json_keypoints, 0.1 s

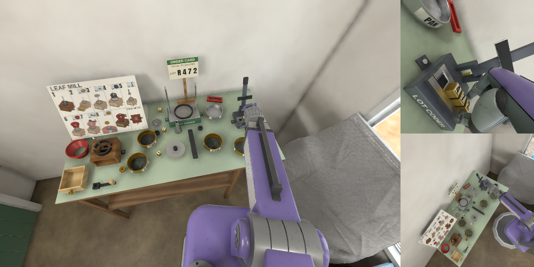R 682 -75 54, 16 -45 -88, 96 26 4, 0, tips 13 35 121, 15 66 123, 7 32 70, -8 29 64, -17 31 57. Base. Camera 26 176 842, 55 4 -83, 7 -100 0
{"arm": {"points": [662.5, -20.6, 159.4, 672.2, -77.8, 53.9, 691.5, -72.5, 54.7], "thumb": [13.4, 34.6, 121.4], "index": [15.5, 66.5, 122.8], "middle": [6.7, 32.2, 69.6], "ring": [-7.6, 28.7, 64.4], "little": [-17.1, 31.0, 56.6]}, "base": [0.0, 0.0, 0.000]}

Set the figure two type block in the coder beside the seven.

{"arm": {"points": [662.7, -22.0, 161.3, 669.9, -78.8, 55.1, 692.7, -72.5, 56.0], "thumb": [14.4, 30.6, 121.4], "index": [15.4, 69.5, 122.8], "middle": [6.6, 32.1, 70.1], "ring": [-7.6, 28.8, 63.9], "little": [-16.6, 31.1, 57.0]}, "base": [-0.1, 0.0, 0.000]}
